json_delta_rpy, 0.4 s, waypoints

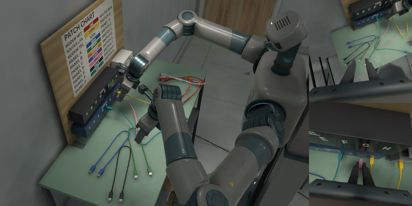R 736 -22 70, 41 0 -91, 0 -100 -1, 14. L 474 335 262, 36 -10 -93, -27 -96 0, 36. Base. Camera 211 977 1054, 24 -70 -67, -94 -34 2

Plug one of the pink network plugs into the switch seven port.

{"right": {"position": {"x": 11.7, "y": 0.3, "z": 0.3}, "rotation": {"roll": 0.0, "pitch": 0.0, "yaw": 0.1}, "grip": 0.00}, "left": {"position": {"x": 0.1, "y": 0.1, "z": -0.1}}, "base": {"forward": 0.1, "left": 0.0, "turn_left": 0.0}}
